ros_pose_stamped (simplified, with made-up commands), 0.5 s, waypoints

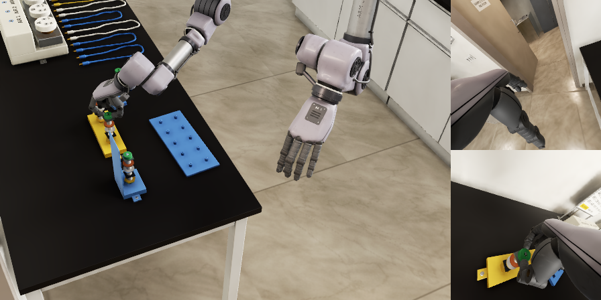R 408 -361 127, 0 1 -100, 30 -95 -1, 11, tips 15 27 109, 22 61 109, 5 45 63, -12 43 56, -28 40 51. L 494 296 420, 0 0 -100, -100 0 0, 96, tips 15 12 123, 26 -105 124, 5 -106 125, -16 -106 122, -40 -102 103. Base. Camera 1338 602 1285, -62 -36 -70, -55 84 5
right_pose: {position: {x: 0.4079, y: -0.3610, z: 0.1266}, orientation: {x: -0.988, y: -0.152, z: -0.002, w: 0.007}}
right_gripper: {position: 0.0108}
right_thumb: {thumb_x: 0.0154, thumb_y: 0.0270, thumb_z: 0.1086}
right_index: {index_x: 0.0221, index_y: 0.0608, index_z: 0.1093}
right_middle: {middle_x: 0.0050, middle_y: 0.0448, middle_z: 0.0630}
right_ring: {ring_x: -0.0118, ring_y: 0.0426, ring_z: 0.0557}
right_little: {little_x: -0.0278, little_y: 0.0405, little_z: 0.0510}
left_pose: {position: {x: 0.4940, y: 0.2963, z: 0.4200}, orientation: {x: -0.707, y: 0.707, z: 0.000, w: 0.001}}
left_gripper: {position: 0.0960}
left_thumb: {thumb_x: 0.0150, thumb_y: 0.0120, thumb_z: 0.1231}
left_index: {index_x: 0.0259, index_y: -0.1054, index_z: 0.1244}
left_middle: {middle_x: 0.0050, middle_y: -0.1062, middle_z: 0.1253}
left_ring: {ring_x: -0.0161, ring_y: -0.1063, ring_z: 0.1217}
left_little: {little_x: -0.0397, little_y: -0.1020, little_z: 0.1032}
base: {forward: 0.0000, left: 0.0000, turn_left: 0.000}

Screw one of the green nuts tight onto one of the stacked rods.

right_pose: {position: {x: 0.4056, y: -0.3572, z: 0.1264}, orientation: {x: -0.920, y: 0.391, z: 0.002, w: 0.005}}
right_gripper: {position: 0.0000}
right_thumb: {thumb_x: 0.0159, thumb_y: 0.0279, thumb_z: 0.1081}
right_index: {index_x: 0.0221, index_y: 0.0593, index_z: 0.1088}
right_ring: {ring_x: -0.0116, ring_y: 0.0427, ring_z: 0.0557}
right_little: {little_x: -0.0275, little_y: 0.0401, little_z: 0.0510}
left_pose: {position: {x: 0.4943, y: 0.2962, z: 0.4201}, orientation: {x: -0.707, y: 0.707, z: 0.000, w: 0.000}}
base: {forward: -0.0001, left: 0.0002, turn_left: 0.000}
